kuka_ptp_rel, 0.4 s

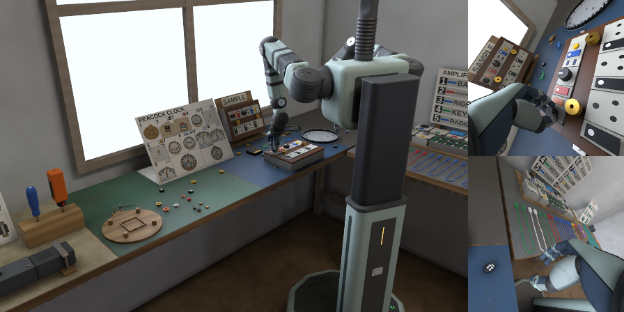R joints 108 -4 35 92 69 -35 111, 410 -176 112, 0 1 -100, -53 -85 -1, 32, tips 13 17 105, 20 62 105, 6 61 105, -8 34 55. L joints 113 3 7 126 5 49 -5, 413 170 68, -1 0 -100, -100 10 1, 9, tips 12 -29 103, 21 -50 105, 4 -52 105, -8 -34 49. Torso joints 816. Base. Camera -1185 896 800, 87 -29 -40, -32 -95 -2

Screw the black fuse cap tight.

R: PTP_REL {A1 0.01, A2 0.05, A3 0.01, A4 0.07, A5 -0.02, A6 0.05, A7 0.03}
R: GRIP(32.2)
L: PTP_REL {A1 -1.15, A2 5.95, A3 -12.70, A4 -5.38, A5 -34.44, A6 -18.43, A7 -49.01}
L: GRIP(0.0)
L: SET_middle({middle_x 0.7, middle_y 1.2, middle_z -0.3})
L: SET_ring({ring_x 0.0, ring_y -0.5, ring_z -1.5})
